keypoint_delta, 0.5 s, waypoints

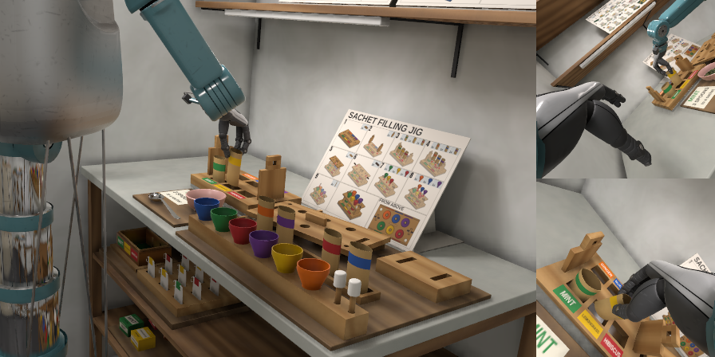R -72 357 1584, 3 100 -4, 73 0 69, 17, tips 15 28 125, 21 59 126, 4 62 126. L -473 263 1691, 50 86 14, -83 51 -23, 96, tips 15 12 123, 21 -106 124, 4 -106 125. Base. Camera 495, 2 26 97, 100 -7 0

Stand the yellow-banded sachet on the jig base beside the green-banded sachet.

R500512503505499496497500491t500502500i500499500m500498500 L500500500 B500500500
